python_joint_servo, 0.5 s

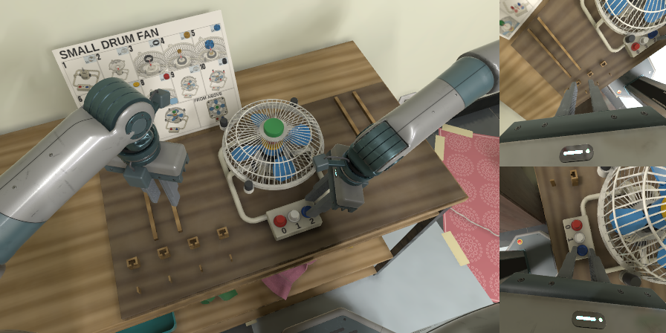R joints 96 26 -102 132 -105 64 40, 445 13 73, 12 32 -94, 94 -34 0, 29. L joints 111 59 -94 119 106 -97 30, 502 319 220, 0 0 -100, -50 -86 0, 29. Torso joints 631. Base. Camera 150 250 849, 49 -15 -86, -33 -94 -2
right.servo_j([1.676, 0.450, -1.778, 2.301, -1.835, 1.116, 0.694])
right.gripper.move(0.029)
left.servo_j([1.934, 1.033, -1.642, 2.069, 1.845, -1.687, 0.520])
left.gripper.move(0.029)
torso.move(0.631)
base.move(0.000, 0.000, 0.000)

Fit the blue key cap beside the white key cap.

right.servo_j([1.892, 0.606, -1.716, 2.317, -1.431, 1.271, 0.473])
left.servo_j([1.933, 1.033, -1.643, 2.069, 1.844, -1.686, 0.520])
